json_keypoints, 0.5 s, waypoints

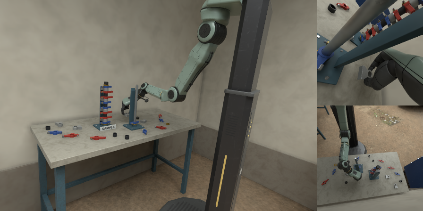R 719 -76 814, 31 -16 -94, 52 85 2, 14, tips 20 34 148, 20 80 150, 8 54 75, -14 51 67. Base. Camera -264 945 1205, 54 -81 -21, -82 -57 9
{"arm": {"points": [682.5, -56.6, 926.6, 710.4, -90.1, 813.6, 727.9, -61.2, 814.4], "thumb": [19.7, 34.3, 148.3], "index": [20.2, 80.1, 149.5], "middle": [8.5, 54.4, 75.4], "ring": [-13.6, 51.4, 67.5]}, "base": [0.0, 0.0, 0.000]}

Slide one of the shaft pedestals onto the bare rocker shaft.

{"arm": {"points": [633.9, -89.6, 971.3, 647.7, -122.0, 856.1, 665.7, -113.5, 857.6], "thumb": [21.6, 61.8, 139.4], "index": [24.2, 54.0, 140.6], "middle": [8.5, 53.6, 76.0], "ring": [-13.6, 50.6, 68.0]}}
